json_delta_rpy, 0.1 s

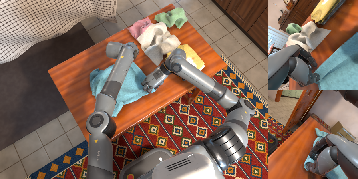R 454 -199 789, 1 14 -99, 0 99 14, 18, tips 17 29 124, 25 64 125, 6 64 125, -14 64 121. L 671 -191 790, 20 8 -98, -15 99 5, 18, tips 17 -29 124, 25 -64 125, 6 -64 125, -14 -63 121. Base. Camera 143 74 1834, 32 -17 -93, -50 -87 -1

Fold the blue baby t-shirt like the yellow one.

{"right": {"position": {"x": 0.3, "y": -0.3, "z": 0.7}, "grip": 0.24, "thumb": {"thumb_x": -0.1, "thumb_y": -1.6, "thumb_z": -0.8}, "index": {"index_x": 0.1, "index_y": 1.4, "index_z": 0.3}, "middle": {"middle_x": 0.0, "middle_y": 2.6, "middle_z": 0.0}, "ring": {"ring_x": -0.1, "ring_y": 1.4, "ring_z": 0.4}}, "left": {"position": {"x": 0.1, "y": 0.1, "z": 1.6}, "rotation": {"roll": -0.1, "pitch": -0.2, "yaw": 0.2}, "grip": 0.24}}
